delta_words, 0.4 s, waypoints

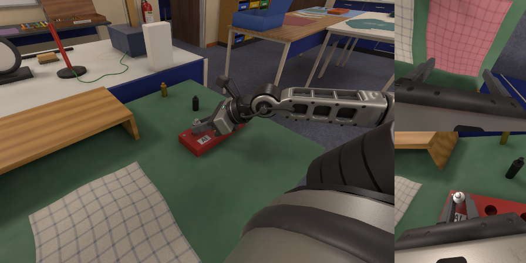R 3 342 420, -73 60 31, 39 0 92, 23. L -437 245 -37, 0 100 0, -72 0 -69, 110. Base. Head -44 41. Camera 405, 0 65 76, 100 0 0

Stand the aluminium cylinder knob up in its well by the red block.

R down 6 close 23 L right 0 B500500500 E501500
